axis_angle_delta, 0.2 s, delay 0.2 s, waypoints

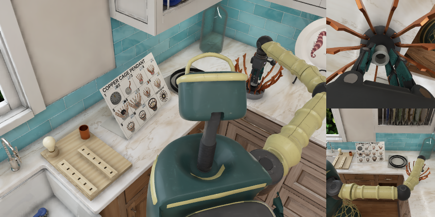R 818 -638 109, 0 0 -100, -61 79 0, 39. Base. Camera -445 258 1143, 72 -19 -66, -24 -97 1

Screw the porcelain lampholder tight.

position: 0.0 0.0 0.1; rotation: 0.34 0.22 0.91 0.2; gripper: 4.8
base: 0.0 0.0 0.0
